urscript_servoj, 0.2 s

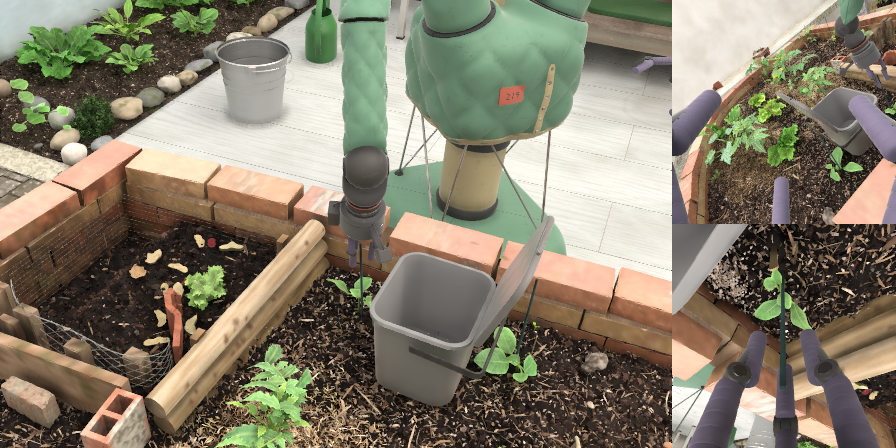R joints 42 58 3 81 150 -41 -51, 415 -492 176, -22 9 -97, 56 -81 -20, 32. L joints 14 26 30 102 85 67 15, 512 24 518, 29 -95 -7, -96 -29 -5, 102. Torso joints 9. Camera 1373 -901 1034, -75 28 -60, 33 94 3
servoj([0.7262, 1.0050, 0.0579, 1.4191, 2.6170, -0.7209, -0.8977]) # right
rq_move(175) # right
servoj([0.2517, 0.4555, 0.5173, 1.7889, 1.4757, 1.1717, 0.2557]) # left
rq_move(0) # left
set_torso([0.009])

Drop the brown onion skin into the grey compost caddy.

servoj([0.7180, 0.9585, 0.0534, 1.4499, 2.6306, -0.7422, -0.9069]) # right
rq_move(75) # right
